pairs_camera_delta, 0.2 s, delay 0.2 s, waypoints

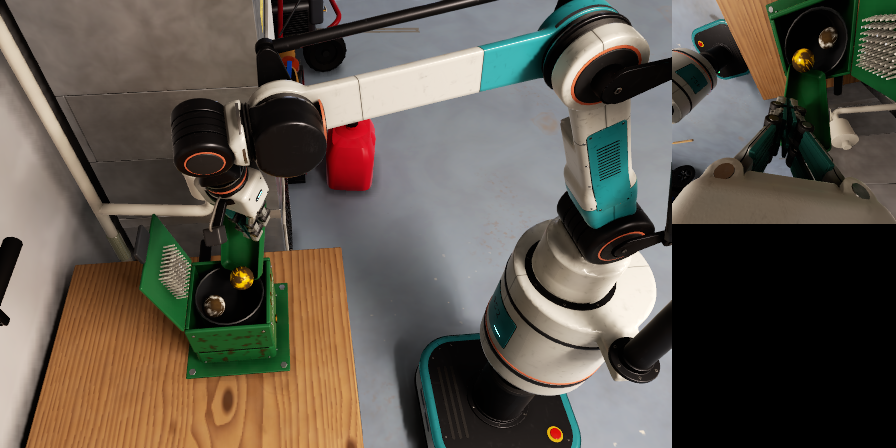R -133 -2 852, 11 40 91, -92 -31 25, 2. Camera 968, 0 -62 -78

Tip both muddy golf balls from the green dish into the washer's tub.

position x=-11 y=+20 z=-16 rotation rx=+9.7 ry=+3.1 rz=-2.4 grip=-2
